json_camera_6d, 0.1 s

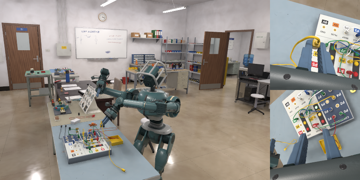R -317 43 1702, -27 95 -14, -19 9 98, 30. L -237 249 1454, -62 76 -20, -48 -17 86, 12. Base. Camera 846, 2 -97 -23
{"right": {"position": [-0.317, 0.043, 1.702], "rotation": [-0.943, -0.292, -0.161, -0.194, 0.088, 0.977], "gripper": 0.030}, "left": {"position": [-0.237, 0.249, 1.454], "rotation": [-0.615, -0.630, -0.474, -0.484, -0.174, 0.858], "gripper": 0.012}, "base": [0.000, 0.000, 0.000]}

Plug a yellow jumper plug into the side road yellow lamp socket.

{"right": {"position": [-0.317, 0.043, 1.702], "rotation": [-0.943, -0.291, -0.161, -0.194, 0.088, 0.977], "gripper": 0.030}, "left": {"position": [-0.264, 0.294, 1.488], "rotation": [-0.646, -0.596, -0.477, -0.459, -0.196, 0.867], "gripper": 0.000}, "base": [0.000, 0.000, 0.000]}
